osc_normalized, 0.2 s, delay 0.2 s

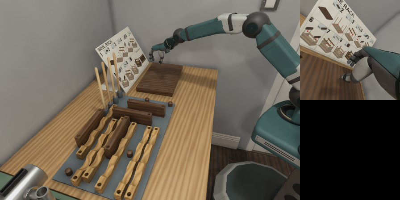R 790 171 893, 20 4 -98, 96 21 20, 39, tips 15 20 124, 21 74 126, 4 74 125. Base. Camera -48 853 1403, 64 -48 -60, -62 -79 -3

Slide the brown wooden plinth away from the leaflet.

[0.180, 0.096, -0.119, 0.012, -0.029, 0.013, 0.16, 0.000, 0.000, 0.000, 0.000, 0.000, 0.000, 0.000, 0.000, 0.000, 0.000, 0.000, 0.000]
